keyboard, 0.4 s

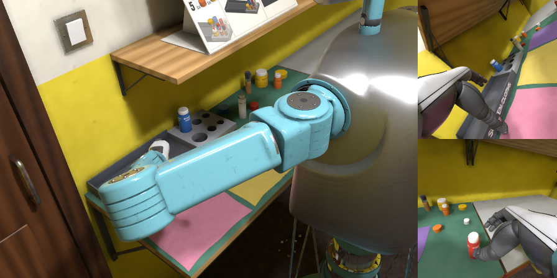R 492 704 1311, -60 80 -4, -11 -4 99, 56, tips 15 11 124, 21 82 126, 4 82 125. L -180 696 817, -3 93 37, 9 37 -92, 96, tips 15 12 123, 21 -106 124, 4 -106 125. Base. Camera 813, -5 60 80, 100 9 0

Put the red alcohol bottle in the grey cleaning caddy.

R> a6 f9 x2 thumb 0 2 0 index 0 -1 0 middle 0 -2 0
